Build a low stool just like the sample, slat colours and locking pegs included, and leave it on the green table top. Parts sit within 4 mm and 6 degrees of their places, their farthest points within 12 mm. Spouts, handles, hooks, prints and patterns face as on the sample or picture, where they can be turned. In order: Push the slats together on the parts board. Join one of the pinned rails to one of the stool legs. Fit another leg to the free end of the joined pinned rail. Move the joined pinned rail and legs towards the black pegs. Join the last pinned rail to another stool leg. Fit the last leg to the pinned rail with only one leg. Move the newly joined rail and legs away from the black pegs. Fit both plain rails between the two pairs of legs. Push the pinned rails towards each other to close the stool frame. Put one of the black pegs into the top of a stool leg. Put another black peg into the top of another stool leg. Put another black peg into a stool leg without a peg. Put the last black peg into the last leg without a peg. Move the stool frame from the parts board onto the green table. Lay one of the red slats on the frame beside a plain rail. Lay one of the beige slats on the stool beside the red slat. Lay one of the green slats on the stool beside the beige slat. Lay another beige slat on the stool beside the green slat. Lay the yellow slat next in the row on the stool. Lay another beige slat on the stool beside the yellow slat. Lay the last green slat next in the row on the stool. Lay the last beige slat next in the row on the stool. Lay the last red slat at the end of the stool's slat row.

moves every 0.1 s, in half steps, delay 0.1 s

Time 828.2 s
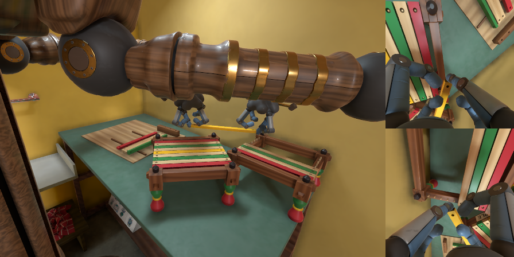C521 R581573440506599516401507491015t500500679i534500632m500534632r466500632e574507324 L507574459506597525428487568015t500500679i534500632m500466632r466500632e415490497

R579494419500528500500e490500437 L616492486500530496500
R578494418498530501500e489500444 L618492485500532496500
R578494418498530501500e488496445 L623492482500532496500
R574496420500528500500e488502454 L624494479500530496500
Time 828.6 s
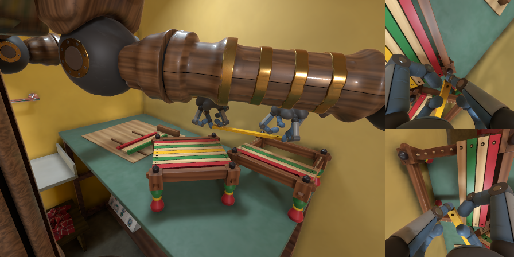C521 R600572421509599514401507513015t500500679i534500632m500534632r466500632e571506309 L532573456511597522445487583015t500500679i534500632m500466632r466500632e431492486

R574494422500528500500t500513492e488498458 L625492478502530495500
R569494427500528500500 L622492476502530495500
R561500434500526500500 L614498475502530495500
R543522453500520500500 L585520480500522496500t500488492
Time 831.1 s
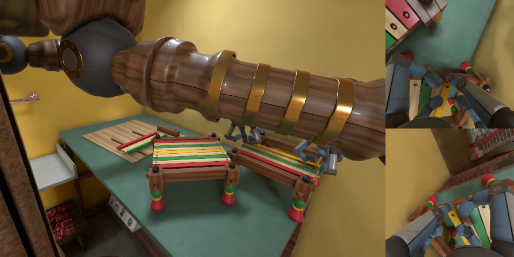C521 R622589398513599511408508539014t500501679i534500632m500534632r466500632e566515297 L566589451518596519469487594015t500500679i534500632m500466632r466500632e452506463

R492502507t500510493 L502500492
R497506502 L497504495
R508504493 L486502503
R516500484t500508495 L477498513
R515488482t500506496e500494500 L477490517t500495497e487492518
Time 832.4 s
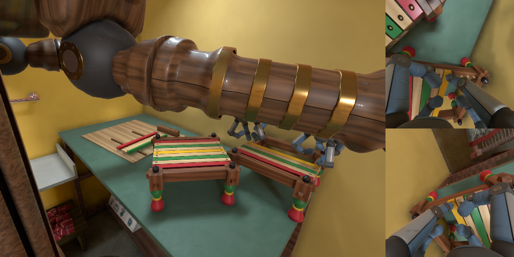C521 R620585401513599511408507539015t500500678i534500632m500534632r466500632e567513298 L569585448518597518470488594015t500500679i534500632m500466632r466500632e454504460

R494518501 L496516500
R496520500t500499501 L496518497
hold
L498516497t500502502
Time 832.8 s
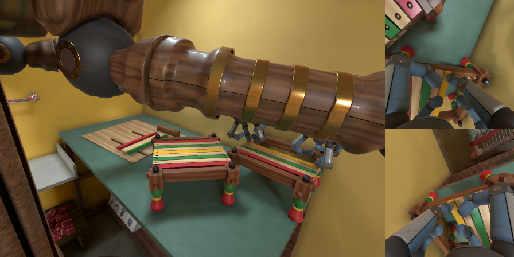C521 R620585401513598511408508539013t500502678i534500632m500534632r466500632e567513298 L569585448519596519469488594013t500498677i534500632m500466632r466500632e455505460

Rt500497502 Lt500503502
R495516503 L498514497
R495504503t500496502 L496502497
R495488503502500503500 L496484497t500504502e497488499
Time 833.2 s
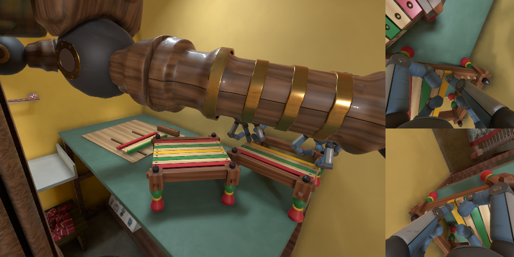C521 R620585401513599511408508539013t500502678i534500632m500534632r466500632e567513299 L569585448519596519469488594014t500499678i534500632m500466632r466500632e455505460

R491458505504498503500t500496502 L489456501499498498500e498470508
R484432511503494501500t500499500 L473430506499496498500t500501500
R462440535500486500500t500501499e511468524 L436442513500486500500t500499499
R446464562500476500500 L404468521500476500500
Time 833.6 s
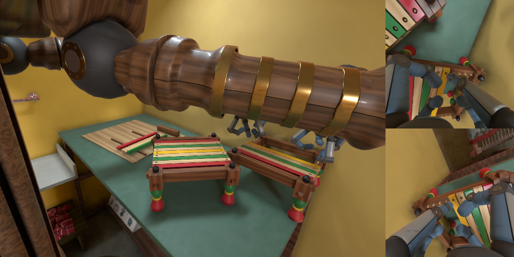C521 R618576404511599513407506536016t500498679i534500632m500534632r466500632e568507300 L566575449519596519467488594016t500501679i534500632m500466632r466500632e449497467

R436488582498470501500 L388492528500472500500t500499500e438486574
R431502589498468501500 L381502530500470500500e435488568
R426504589500468500500e517506568 L379506526499468503500e436488561
R423504588500468500500 L379508522499466503500e437498556
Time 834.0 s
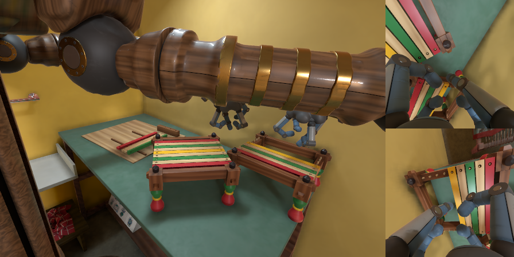C521 R603574422508599514401506513015t500500679i534500632m500534632r466500632e572507313 L540574455516596523447488584015t500500679i534500632m500466632r466500632e433493484

R423498591500468500500 L383502520501466502500e439492547
R419504593500468500500 L384508519499468503500e441498542
R419502593500468500500 L392506519499470503500e440504540
R419500593500468500500 L396504519499468503500e447498532
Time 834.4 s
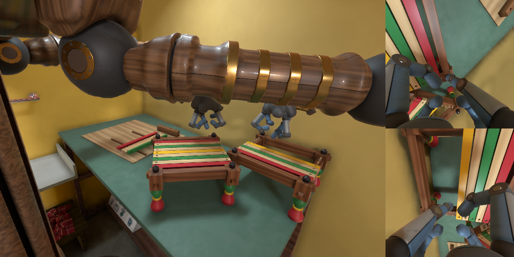C521 R586575443504599515401506488015t500500679i534500632m500534632r466500632e574506331 L515575460510596527428488568015t500500679i534500632m500466632r466500632e418491496

R417504590501470502500 L399508515499468503500e448500529
R417502590501470502500 L402506513500470504500e450500526
R416502588502470499500 L407504513499470503500
R413508585502470499500e486512597 L408510512499470503500
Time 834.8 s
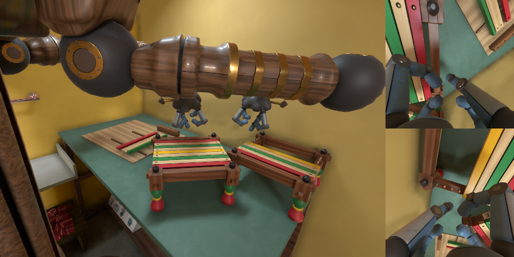C521 R568576464500599515407505465015t500500679i534500632m500534632r466500632e574508352 L493577464503596529414488550015t500500679i534500632m500466632r466500632e405490502

R410508585500472500500e480506600 L413512512499472503500
R411512582500472500500e476510596 L414516509501472502500
R409518578502472499500e472514593 L414520507501472502500
R408520577502474499500e468512594 L420522504499474503500
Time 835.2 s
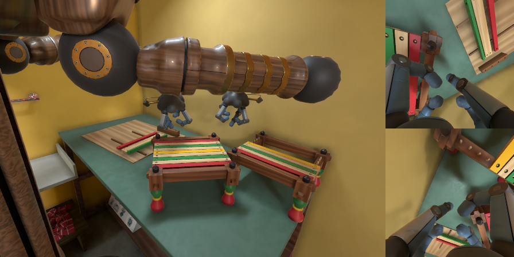C521 R549579483497599514417505445015t500500679i534500632m500534632r466500632e569509373 L474580466496596529405488530015t500500679i534500632m500466632r466500632e393491507

R403522572500474500500e462514592 L421526503499474503500
R402524571500474500500e457516588 L424528503501474502500
R402532566502474499500e452524586 L425534501501474502500
R402536562503476501500e448526584 L427536500499476503500
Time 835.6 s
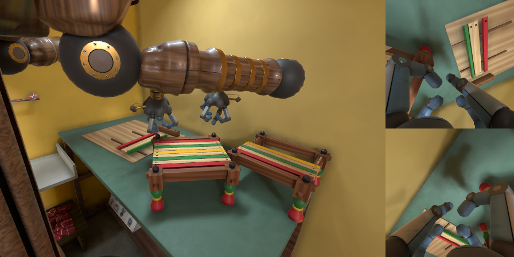C521 R527585500494599512430505429015t500499679i534500632m500534632r466500632e559512393 L456586467490596528401487510015t500500679i534500632m500466632r466500632e382496510

R400538558503476501500e445524581 L428538499499476503500
R400538556502476499500e438524582 L430540498501476502500
R400540556502476499500e434526578 L431542500501476502500
R398540555502476499500e429524574 L434542500499478503500
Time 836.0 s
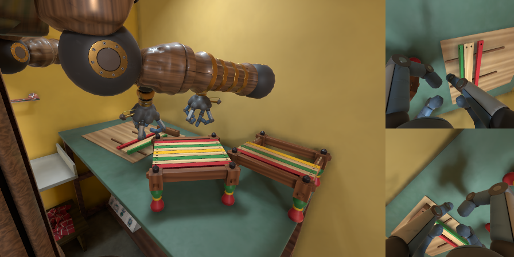C521 R505594513492599511445505417015t500499679i534500632m500534632r466500632e546517410 L440595467484595525401486491015t500500679i534500632m500466632r466500632e372502512

R397538553502476499500e424524572 L438540500500478500500
R398538550502478499500e418524571 L438540500500476500500
R398538550503478501500e413522567 L438540500499478503500
R399536549503478501500e407522563 L444540502499478503500
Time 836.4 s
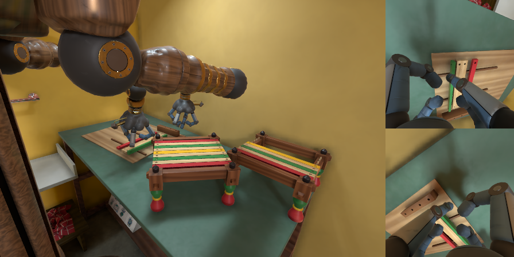C521 R482603526490599509461505408015t500499679i534500632m500534632r466500632e529521426 L426605468479595522405485474015t500500679i534500632m500466632r466500632e360508512

R407534543502480499500e408520556 L451536502501480502500
R417532535502482499500e413520546 L455530502501482502500
R441520526503486501500e433516533 L468520500500488500500
R467510514503492501500e460508518 L483512498500492500500
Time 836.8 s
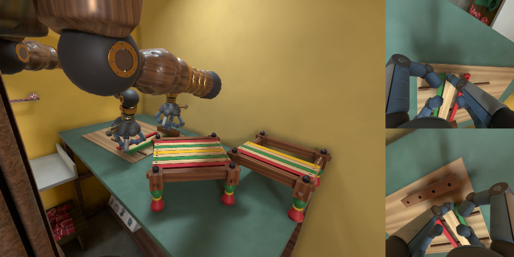C521 R462611535489599507476504403015t500499679i534500632m500534632r466500632e511525436 L415612469475595518410484460015t500500679i534500632m500466632r466500632e351513511

R487504505 L495504498
L501500497
R503496496
hold
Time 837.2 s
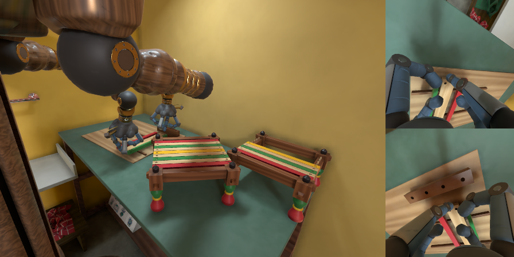C521 R459612537489599508478505403015t500499679i534500632m500534632r466500632e509525437 L414614469475595518411484458015t500500679i534500632m500466632r466500632e350513511

hold
hold
R503498496
L503498498
R503498496
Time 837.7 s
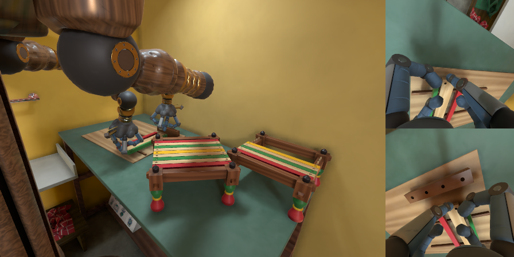C521 R459612537489599508478505403015t500499679i534500632m500534632r466500632e509525437 L413614469475595518411484458015t500500679i534500632m500466632r466500632e350513511

hold
hold
hold
R503506496 L498502497501500502500
R504516495 L496506497
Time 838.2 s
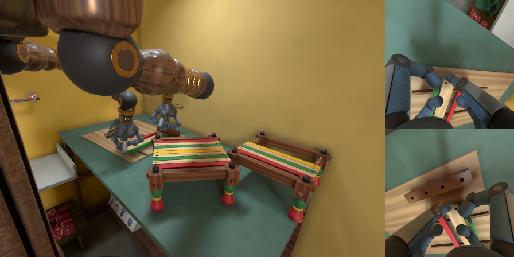C521 R459612537489599508478505403015t500499679i534500632m500534632r466500632e509525437 L414614469475595518411484458015t500500679i534500632m500466632r466500632e351513511

R504526495500502500500 L497514499501502502500
R503530496 L499522498
R502526495 L499524498501500502500
R502518495 L502518499
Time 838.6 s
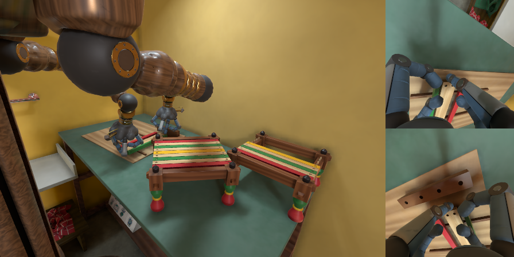C521 R460618536489599508477505403015t500499679i534500632m500534632r466500632e508529436 L413618469474595518410483459015t500500679i534500632m500466632r466500632e352516511

R498508492 L505508502
R494500490 L506502506
R492498486 L507498508
R494498485 L508498510
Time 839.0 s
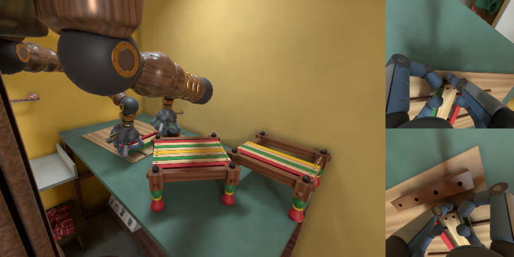C521 R459620535489599508477505403015t500499679i534500632m500534632r466500632e509530435 L414620470473595519411483459015t500500679i534500632m500466632r466500632e352517511

R493496488 L508498507
R495498491t500501500 L506498503
Rt500503499
Rt500504498 Lt500497498
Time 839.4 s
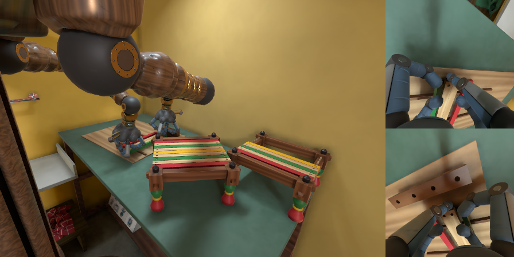C521 R459620534489599508477505403018t500497680i534500632m500534632r466500632e510530435 L415620471473595518411483459018t500503680i534500632m500466632r466500632e352517511

Rt500505498
Rt500505497 Lt500495497
R497496495t500504498 L501496502
R497484495t500503498e497488504 L501484502502500499500t500494497
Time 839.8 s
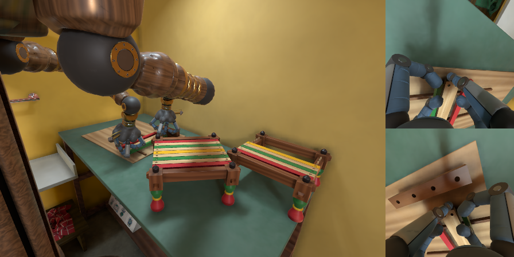C521 R459620534489599508477505403017t500498680i534500632m500534632r466500632e510530435 L415620472473595518411483459018t500503680i534500632m500466632r466500632e352516511

R501466493498500501500t500505497 L504468500t500494496
R520448482498504501500t500506496 L513450495502506499500t500493496
R543436471499510503500t500509495 L525438491502512499500t500493496e524460505
R571432458499516503500 L542432488501516502500e542456506
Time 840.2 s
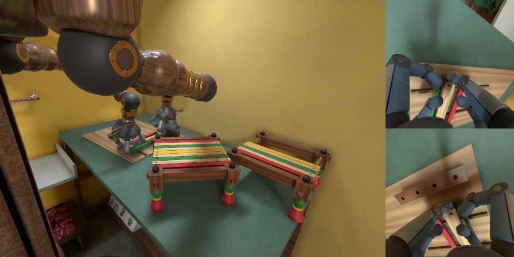C521 R462612532489599508474505404019t500496681i534500632m500534632r466500632e518525432 L417612471475595520409484461017t500502680i534500632m500466632r466500632e354510512

R589434446498520501500t500509495 L551432485501520502500t500493496e550462504
R594434443498522501500t500510495e583470447 L556434485502522499500t500492496e553462500
R592436439498522501500t500510495e580466442 L557436487502524499500e553460500
R591438438498522501500t500510494 L557438487500524500500t500491495
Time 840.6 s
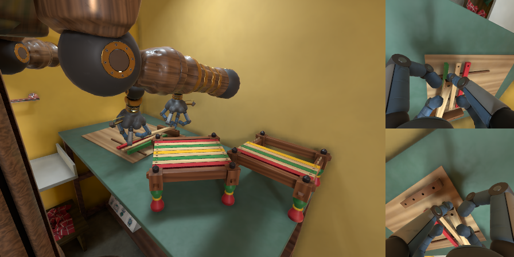C521 R482598521490599510459506409017t500498680i534500632m500534632r466500632e538517419 L427597468478595524404483476017t500502680i534500632m500466632r466500632e365502512

R592442435498524501500t500509495 L559442487500524500500
R595446433497524502500t500508495e566476429 L565448489502524499500
R597454432497524502500t500509494e560476427 L568452490502524499500t500491495
R596460430497524499500e556484423 L569460489500526500500
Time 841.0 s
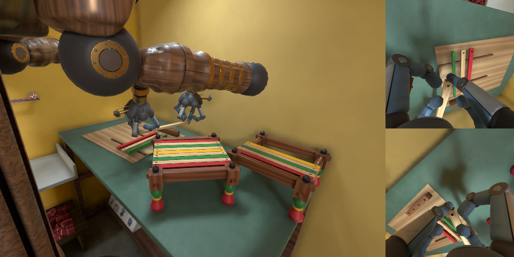C521 R504586508492599512443505418016t500498680i534500632m500534632r466500632e554512402 L440586466482594527402483494016t500501679i534500632m500466632r466500632e377495511

R595466429498526501500t500510494e553486418 L572466490502526499500t500491495
R596472426497526502500e547490419 L575472490502526499500t500491494
R597478423497526502500e541494418 L576476492502528499500
R594484422498526501500t500510494e537494415 L578482493501528497500t500491494
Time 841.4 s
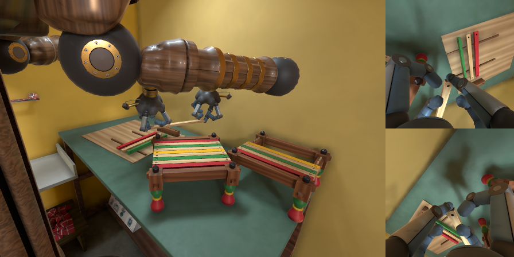C521 R527579492495599513428505431016t500499679i534500632m500534632r466500632e565509382 L456579463487594530403482513015t500500679i534500632m500466632r466500632e390491508

R594488422498528501500e533492415 L583488493501528497500
R593490421498528501500 L586492493501528497500t500491495
R590492420497528499500 L588492494501530497500e555496479
R589494418497528499500t500510494 L590494493501530497500e553498480
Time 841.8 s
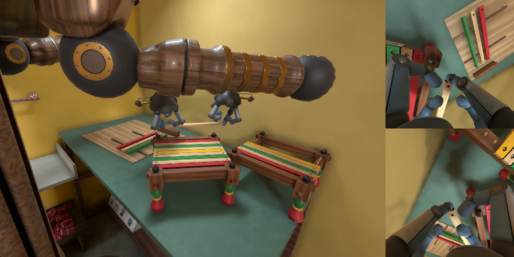C521 R549577475497599514415505448016t500499679i534500632m500534632r466500632e572508361 L474577462493594532408482533016t500501679i534500632m500466632r466500632e402490504

R589496418498528501500t500511494 L593494494501530497500t500490494e554502477
R588496419500528500500 L596496495501530497500e554502474
R587494417500530500500 L599496493500530496500t500490494e553504473
R586492416498530501500t500511493 L604492493500532496500e556504469
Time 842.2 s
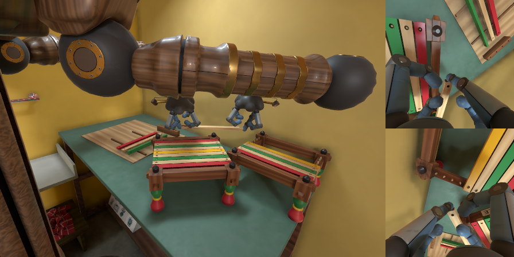C521 R571576457501599514405505468015t500499679i534500632m500534632r466500632e574507341 L495577461500594533417482553016t500501679i534500632m500466632r466500632e414490498

R584494417498530501500 L608492492500532496500t500490494e560506464
R584494417500530500500 L612492492500532496500e561510461
R583494415500532500500 L616494490500534496500e562514459
R582494413500532500500 L621494487500534496500e565516452
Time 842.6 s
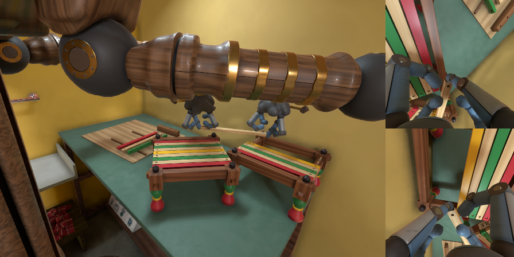C521 R592576438504599513400505491015t500500679i534500632m500534632r466500632e574507323 L519576460508595531432482571016t500501679i534500632m500466632r466500632e427491490

R580494414500532500500 L625494485500534496500e573512441
R580494417498532501500t500511493 L626494484500534496500t500489494
R577492420498532501500e491496459 L628490483500534496500
R572492423500530500500e491492464 L627492482500534496500
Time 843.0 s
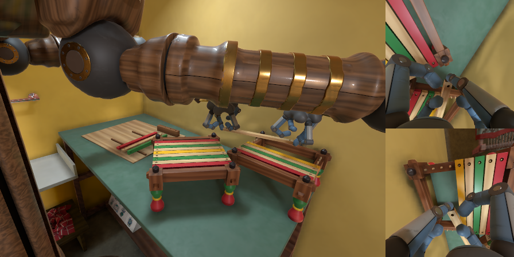C521 R612575419507599511401505516015t500500679i534500632m500534632r466500632e571506311 L546575458515595528452482586016t500501679i534500632m500466632r466500632e442494476

R566498429500528500500 L620498481502532495500
R547520449500522500500 L590520482502524495500t500490494
R523542471499514498500t500511493 L556542485500514496500
R506544490499506498500 L527544492500508496500t500491494
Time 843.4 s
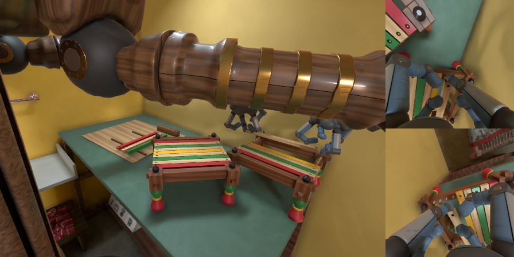C521 R626578404509599510406505535015t500500679i534500632m500534632r466500632e570509305 L568578455520595525469482593015t500500679i534500632m500466632r466500632e453501462

R495534503 L510534492t500491494
R491516505 L500516491t500490493
L500502488
Rt500510494 Le508498489
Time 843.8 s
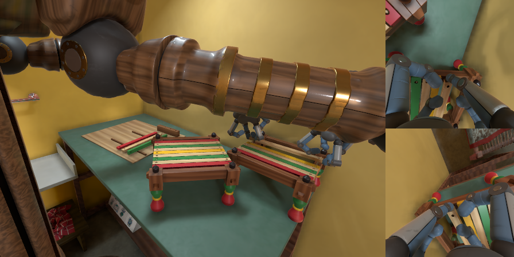C521 R627585403509599509407506536014t500501678i534500632m500534632r466500632e569512305 L571585455521595525471482594014t500500678i534500632m500466632r466500632e454504461

R492498507
Lt500490494
Rt500510494
hold
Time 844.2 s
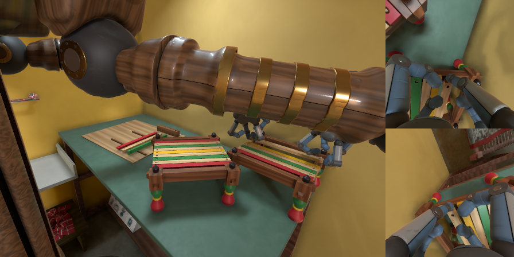C521 R627585403510599509407506536015t500500679i534500632m500534632r466500632e569512305 L571585455521595525471482594015t500500678i534500632m500466632r466500632e454504461

hold
R487504505e501502506 L498502492t500491495
R486512503 L495506491
R490512506 L498508492
R490510508 L502508495499500498500
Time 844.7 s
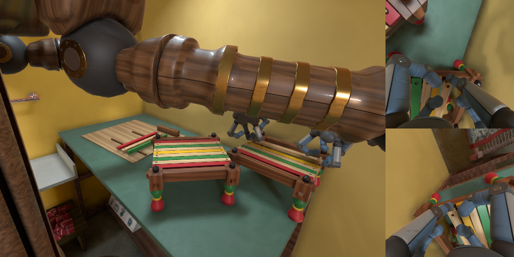C521 R626587403510599509407506536015t500500679i534500632m500534632r466500632e569512305 L570586455522595525471482594015t500500679i534500632m500466632r466500632e454504461

R492508507 L502508492
R492506507 L501508490
R492502507 L500504491
hold
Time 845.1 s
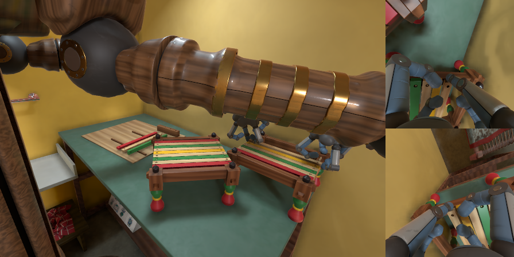C521 R626589403510599509407506536015t500500679i534500632m500534632r466500632e569513305 L571588455522594525471482594015t500500679i534500632m500466632r466500632e454505461

hold
hold
R494500506 L499502494t500491495
R497504502 L495504496
R507502492 L485504506t500492495
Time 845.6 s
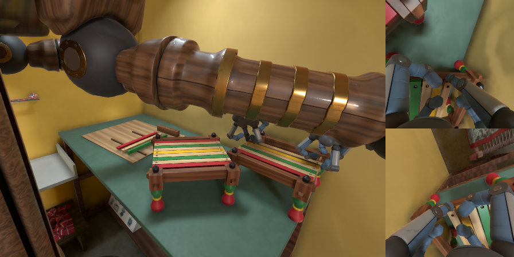C521 R626589403509599509407506536014t500500678i534500632m500534632r466500632e569514305 L570589456522594525471482594014t500499678i534500632m500466632r466500632e453506462

R516498484 L477500515
R517488481 L475490516t500495496e489494517
R511476487t500496503 L482478512t500506503e494488510
R499466498t500492505e503484505 L497468499t500508505e505486493
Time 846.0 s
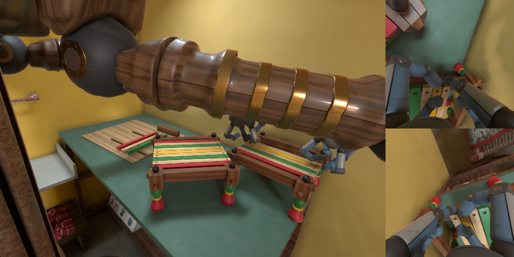C521 R630589400509599509407505536005t500509673i534500632m500534632r466500632e569514303 L566588459522594524471483594006t500491673i534500632m500466632r466500632e450504467

R484464511t500492505e504480511 L510464485t500508505
R469476526e506490519 L525476470
R458498535e505502518 L533498461
R471508523t500499500 L523510476
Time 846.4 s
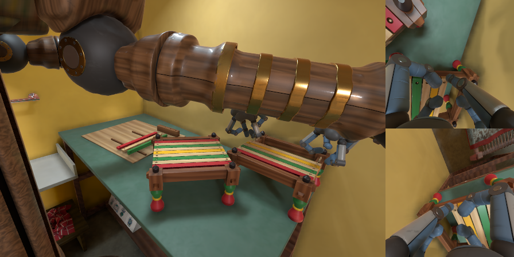C521 R626583404509599509407505536014t500501679i534500632m500534632r466500632e569511305 L571583454522595524471483594015t500500678i534500632m500466632r466500632e455502460

R490512508 L505514493
R496514500 L497516502
R496516500 L496516500
R496518500 L497518499
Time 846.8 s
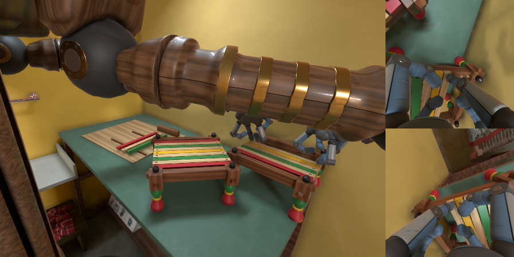C521 R624585405510599509407506536014t500501678i534500632m500534632r466500632e570512306 L573585453522594524471483594014t500499678i534500632m500466632r466500632e456504458

Rt500498501
Lt500503502
hold
R494514501 L498514497t500504502
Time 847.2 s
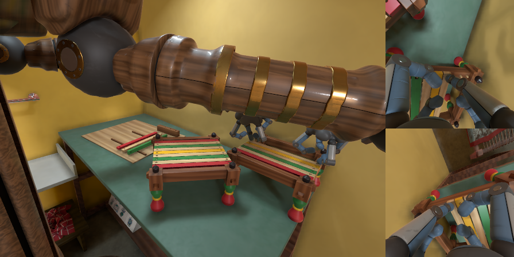C521 R624585405510599509407506536013t500502677i534500632m500534632r466500632e570512306 L573585453522594525471482594013t500498678i534500632m500466632r466500632e456504458

R494502501t500497502 L498502497497502499500t500505502
R494484501 L496486497496502497500t500505503
R491456505501498502500t500497502 L488456500499498498500t500504502
R483430510503496501500t500500501e505468509 L472430504499494498500t500500501e487456518
R459438530502486499500t500501499e506468515 L437438503497486499500t500498499
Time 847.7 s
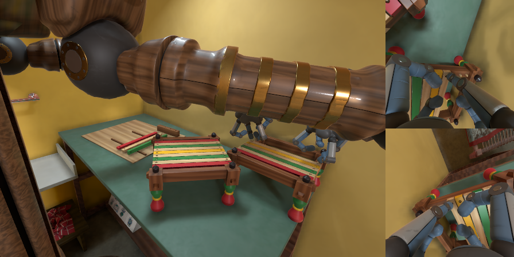C521 R623580407509599509406505535017t500498680i534500632m500534632r466500632e570508306 L572580453523594524470484594018t500503680i534500632m500466632r466500632e453499462

R438464553500476500500e511484535 L401466507498476501500
R425488571498470501500t500501499e511502544 L382490511497468502500t500498499
R420500579500468500500e511506549 L379502513495466503500
R414504580500466500500e512508558 L379506508496466505500
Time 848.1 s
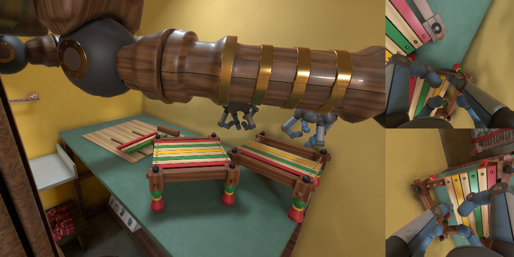C521 R609573419507599511402505517015t500500679i534500632m500534632r466500632e572505313 L550573455519595526452486587015t500500679i534500632m500466632r466500632e439493479

R410502577501466502500e511506560 L378504506497464504500
R409500578501466502500e509510566 L379502505497464504500
R407500579500468500500e508512571 L383504503496466505500
R405502580500468500500e506508577 L388504505495466503500
